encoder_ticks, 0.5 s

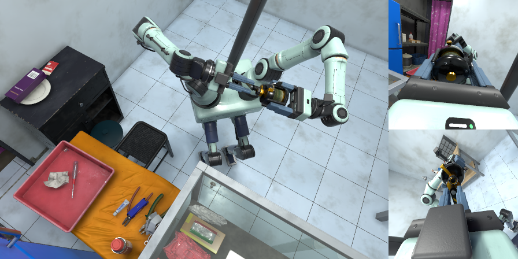R joints -36 -40 -9 114 32 52 -12, 189 -98 518, 42 88 -21, 51 -43 -75, 19. L joints -9 6 9 95 77 97 78, 235 -28 511, -42 -88 21, -90 44 4, 76. Torso joints 153. Camera 632 -415 1158, -45 15 -88, 24 97 4
1640,1590,1946,3341,2417,2639,1913,19,1940,2121,2150,3131,2920,3146,2936,76,153

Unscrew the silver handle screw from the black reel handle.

1869,1605,2017,3342,2589,2739,2568,19,1940,2121,2151,3133,2924,3146,2936,37,153
